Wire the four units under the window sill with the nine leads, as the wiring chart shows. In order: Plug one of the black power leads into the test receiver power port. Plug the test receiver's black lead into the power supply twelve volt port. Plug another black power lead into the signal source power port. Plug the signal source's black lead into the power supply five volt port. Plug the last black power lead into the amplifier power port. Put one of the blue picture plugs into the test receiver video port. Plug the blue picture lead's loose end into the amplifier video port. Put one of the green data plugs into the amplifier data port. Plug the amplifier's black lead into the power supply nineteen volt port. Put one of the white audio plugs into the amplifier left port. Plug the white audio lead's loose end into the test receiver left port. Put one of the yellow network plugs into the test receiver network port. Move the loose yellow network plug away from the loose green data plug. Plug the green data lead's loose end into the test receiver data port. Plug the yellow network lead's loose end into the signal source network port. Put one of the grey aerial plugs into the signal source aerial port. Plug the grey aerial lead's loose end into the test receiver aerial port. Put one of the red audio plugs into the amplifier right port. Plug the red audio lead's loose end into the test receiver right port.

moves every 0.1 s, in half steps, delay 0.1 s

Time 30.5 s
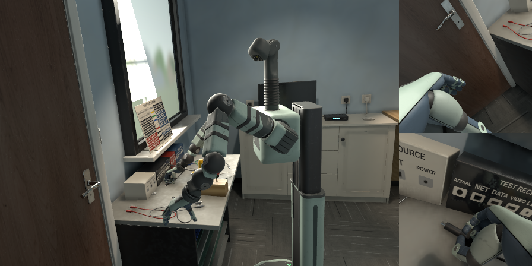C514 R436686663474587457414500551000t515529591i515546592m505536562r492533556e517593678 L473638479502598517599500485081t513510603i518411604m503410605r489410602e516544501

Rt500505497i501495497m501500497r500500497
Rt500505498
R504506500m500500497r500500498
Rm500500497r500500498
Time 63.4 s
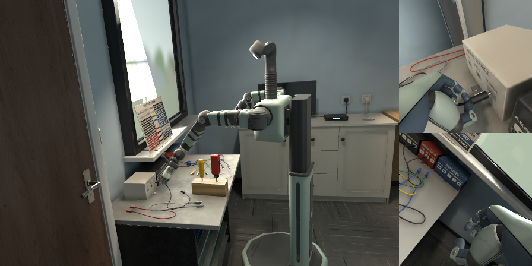C514 R545637789495599484405500531009t515524590i514555592m505537562r492534556e637576774 L429676643448584515516492598000t513469591i516455592m506462553r492464547e502585647

L484492504
L483492505
L481492506
L478490509
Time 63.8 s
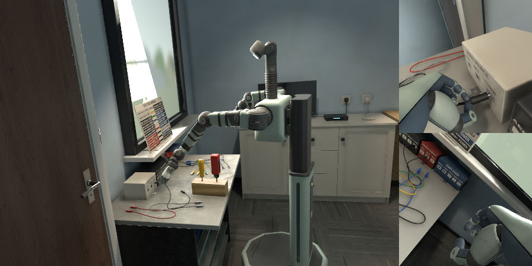C514 R546637789495599484405500531009t515524590i514555592m505537562r492534556e637576774 L428676642447584514515493599000t512469591i516455592m506462553r492464547e502587647

L474490510
L472488511
hold
hold
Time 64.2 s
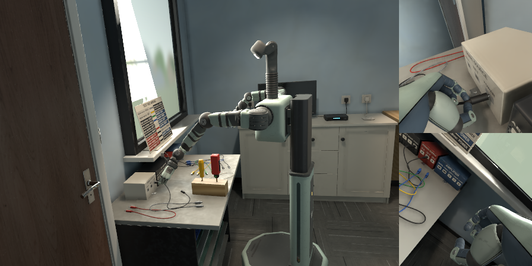C514 R546637789495599484405500531009t515524590i514555592m505537562r492534556e636576774 L427675643448584514515493599000t512469590i516455591m506462553r492464547e503588647

hold
hold
L489494504
L497498503t504490495
